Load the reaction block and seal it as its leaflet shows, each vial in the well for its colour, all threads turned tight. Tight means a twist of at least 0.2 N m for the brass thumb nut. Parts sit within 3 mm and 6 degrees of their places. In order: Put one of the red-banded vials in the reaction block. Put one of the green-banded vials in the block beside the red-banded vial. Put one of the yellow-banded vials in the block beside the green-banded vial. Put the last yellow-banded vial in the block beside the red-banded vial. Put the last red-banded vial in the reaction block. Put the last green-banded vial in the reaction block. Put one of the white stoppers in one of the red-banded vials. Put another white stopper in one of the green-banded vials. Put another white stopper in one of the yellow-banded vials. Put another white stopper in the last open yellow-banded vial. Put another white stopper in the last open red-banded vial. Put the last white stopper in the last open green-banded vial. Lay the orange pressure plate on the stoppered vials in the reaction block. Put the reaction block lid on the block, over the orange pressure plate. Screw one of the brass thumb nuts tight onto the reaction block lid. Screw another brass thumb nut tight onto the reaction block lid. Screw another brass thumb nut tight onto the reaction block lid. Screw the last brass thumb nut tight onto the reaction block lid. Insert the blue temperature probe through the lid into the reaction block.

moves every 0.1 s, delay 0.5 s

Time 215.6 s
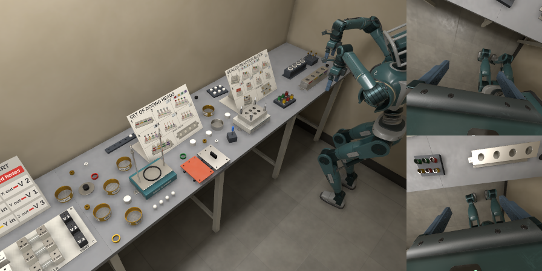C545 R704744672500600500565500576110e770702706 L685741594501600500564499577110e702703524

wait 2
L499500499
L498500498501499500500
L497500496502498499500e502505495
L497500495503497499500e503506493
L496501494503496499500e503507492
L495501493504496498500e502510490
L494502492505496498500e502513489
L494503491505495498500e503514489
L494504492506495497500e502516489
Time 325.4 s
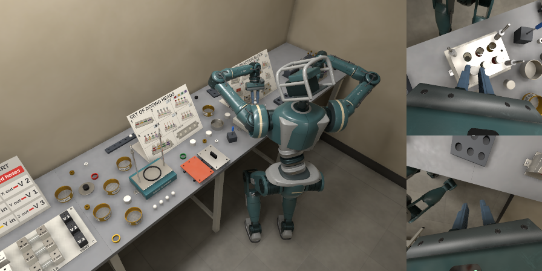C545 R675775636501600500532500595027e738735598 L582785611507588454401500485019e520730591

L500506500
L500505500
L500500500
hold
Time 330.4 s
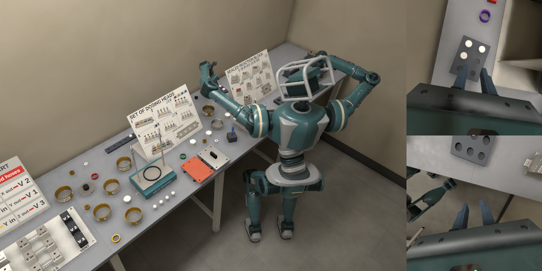C545 R675775636501600500532500595027e738735598 L522798678534588533570499429029e509741584

hold
L500499500
hold
L500506500500500501500
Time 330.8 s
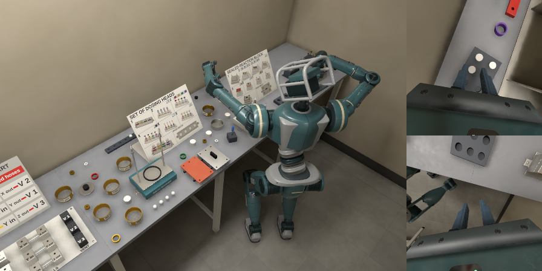C545 R675775636501600500532500595027e738735598 L524802688530588537579499439029e517745594

L499517499499500501500
L499522499
L499520500
L500513500
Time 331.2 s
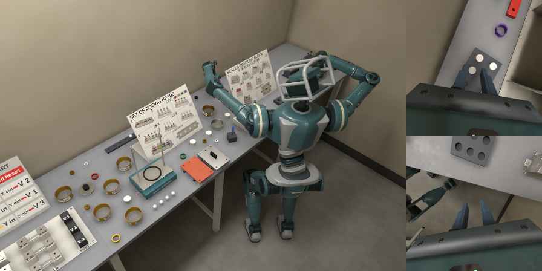C545 R675775636501600500532500595027e738735598 L524802688529588538579500439029e517745594

L500506500
hold
hold
L501500500500500500484
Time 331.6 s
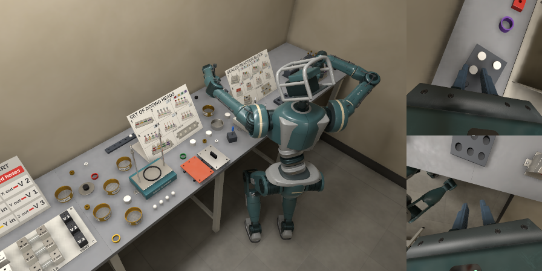C545 R675775636501600500532500595027e738735598 L523809688529588537579500439029e517748594

hold
hold
hold
hold
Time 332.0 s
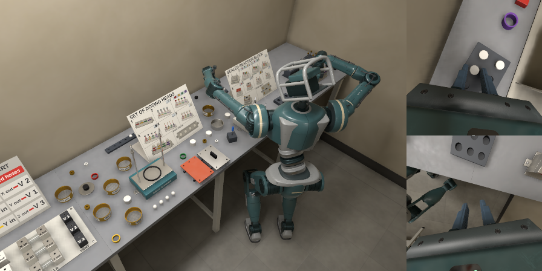C545 R675775636501600500532500595027e738735598 L523812688529588537579500439029e518750595

L500500500500500500493
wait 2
L500492500
L500485499
L500479492500502500500
L500479482500505500500
L499478469500509500500
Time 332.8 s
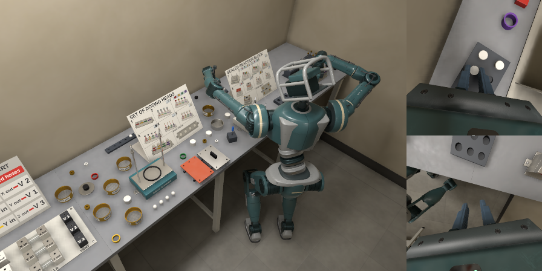C545 R675775636501600500532500595027e738735598 L523812688529588537579500439019e518750595

L500479458500511500500
L501480453500512500500
L501481453500513500500
L501481453499514500500
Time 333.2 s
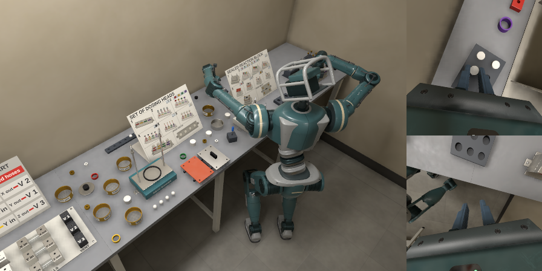C545 R675775636501600500532500595027e738735598 L524806687529588537579500438019e516746593

L502480452499515500500
L505479453499516500500
L508478454499517500500
L512478456499518500500
